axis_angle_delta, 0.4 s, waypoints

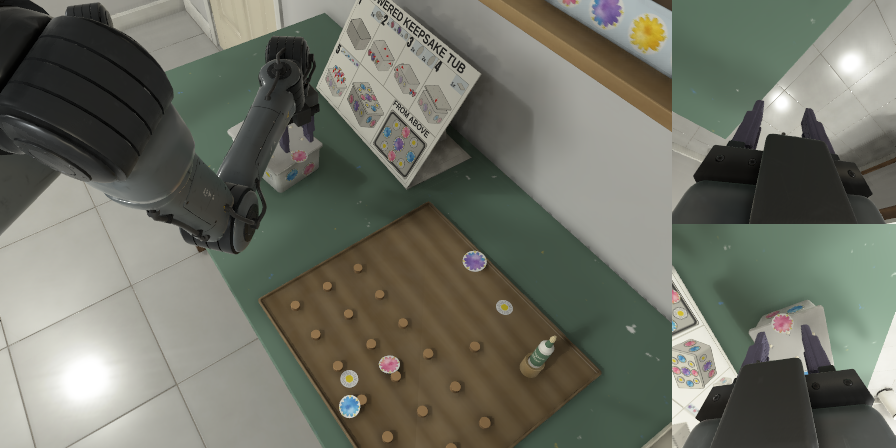R 522 -154 135, 0 0 -100, -83 56 0, 48. L 448 223 155, 1 0 -100, -100 4 -1, 56. Base. Camera -177 -557 923, 54 24 -81, 39 -92 -1

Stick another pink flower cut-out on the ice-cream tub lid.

right position: 0.1 -0.2 -3.0; rotation: -0.10 0.30 0.95 0.7
left position: 0.0 0.1 0.0
base: 0.0 0.0 0.0
